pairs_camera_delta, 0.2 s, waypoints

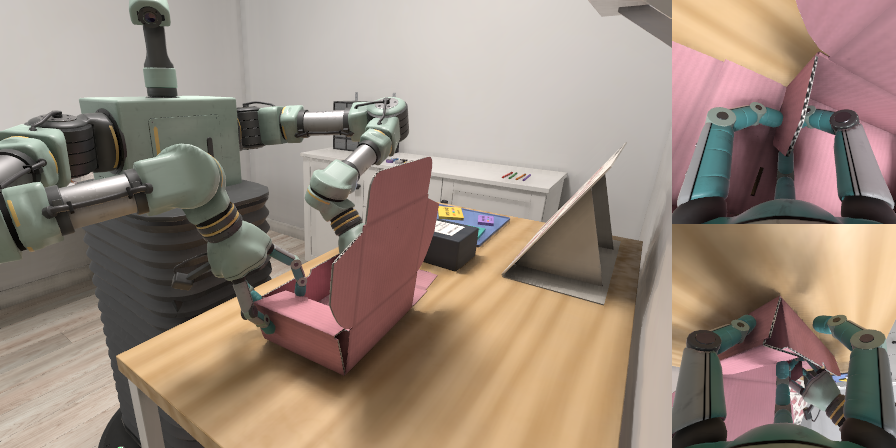R -99 125 630, 39 78 49, 9 -56 82, 72, tips 0 -44 149, 39 22 146, -38 20 148. L 104 139 758, 51 86 -9, 21 -22 -95, 1, tips 0 9 133, 11 -4 132, -5 1 133. Base. Camera 396, 1 -94 -33

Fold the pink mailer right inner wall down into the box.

R: position x=+1 y=-3 z=-2 rotation rx=+1.1 ry=-2.1 rz=-3.8 grip=-14 thumb thumb_x=+0 thumb_y=+14 thumb_z=-3 index index_x=+3 index_y=+2 index_z=+0 middle middle_x=+19 middle_y=-19 middle_z=-8 | L: position x=-2 y=+10 z=+6 rotation rx=+0.9 ry=+0.6 rz=-0.1 grip=+2 thumb thumb_x=+0 thumb_y=-14 thumb_z=-10 index index_x=-17 index_y=+7 index_z=-14 middle middle_x=+18 middle_y=+7 middle_z=-17 | base forward=+0 left=+0 turn_left=+0.0
